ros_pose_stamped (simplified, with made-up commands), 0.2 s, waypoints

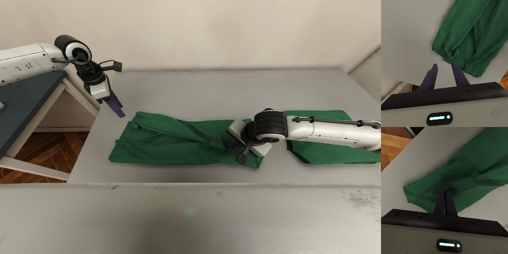R 357 -180 852, 24 1 -97, 67 72 17, 4. L 502 314 909, 2 -1 -100, -90 -44 -2, 45. Base. Head 0 58. Camera 139 0 1351, 53 0 -85, 0 -100 0
right_pose: {position: {x: 0.3575, y: -0.1800, z: 0.8521}, orientation: {x: 0.372, y: 0.920, z: 0.048, w: 0.111}}
right_gripper: {position: 0.0039}
left_pose: {position: {x: 0.5025, y: 0.3139, z: 0.9089}, orientation: {x: -0.848, y: 0.530, z: -0.012, w: 0.002}}
left_gripper: {position: 0.0452}
base: {forward: 0.0000, left: 0.0000, turn_left: 0.000}
head: {pan: 0.000, tilt: 1.014}

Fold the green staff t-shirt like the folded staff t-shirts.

right_pose: {position: {x: 0.3575, y: -0.1801, z: 0.8521}, orientation: {x: 0.371, y: 0.921, z: 0.048, w: 0.111}}
right_gripper: {position: 0.0019}
left_pose: {position: {x: 0.4986, y: 0.3059, z: 0.9039}, orientation: {x: -0.806, y: 0.591, z: -0.007, w: 0.003}}
